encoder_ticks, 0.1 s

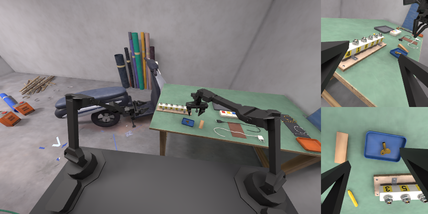R joints 35 32 68 1 80 27, 474 -180 928, 0 1 -100, -13 99 1, 66. L joints 14 28 115 123 64 31, 514 197 945, 45 -89 -6, -89 -45 1, 66. Camera -124 10 1514, 74 8 -66, 11 -99 0
2444,2410,2823,2055,2954,2354,66,2209,2367,3356,3447,2775,2400,66

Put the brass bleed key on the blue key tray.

done
